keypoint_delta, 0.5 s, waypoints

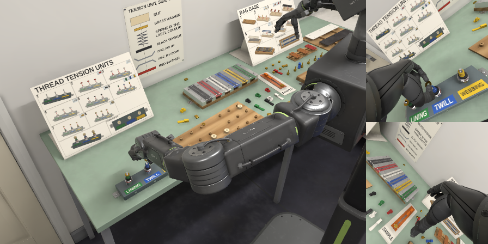R 419 642 1303, 0 100 0, -72 0 69, 81, tips 13 -10 103, 18 89 104, 3 90 105, -11 90 102, -24 88 86. L -165 848 783, 10 99 9, 66 0 -75, 5, tips 15 -26 90, 16 -50 92, 5 -38 55, -8 -35 49, -18 -34 45. Base. Camera 933, -3 65 76, 100 4 0

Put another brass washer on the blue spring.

R500500500500500500500500500 L499503499497501503503501496t500497499i500504497m500500500r500499500l500500500 B500500500
